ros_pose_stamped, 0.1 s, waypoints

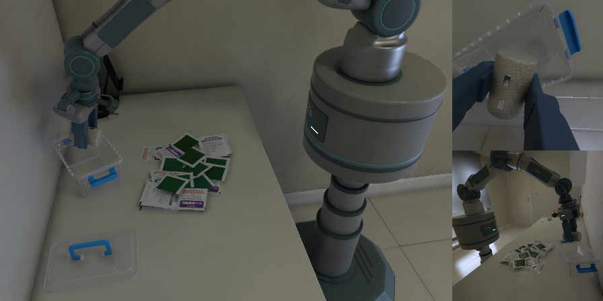R 798 3 899, 22 -8 -97, 32 95 0, 43. Camera 567 872 1514, -13 -77 -62, -99 17 0
pose: {position: {x: 0.7979, y: 0.0034, z: 0.8987}, orientation: {x: 0.160, y: 0.980, z: -0.021, w: 0.116}}
gripper: {position: 0.0429}

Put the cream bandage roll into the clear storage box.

pose: {position: {x: 0.8114, y: -0.0061, z: 0.8895}, orientation: {x: 0.160, y: 0.980, z: -0.022, w: 0.120}}
gripper: {position: 0.0300}
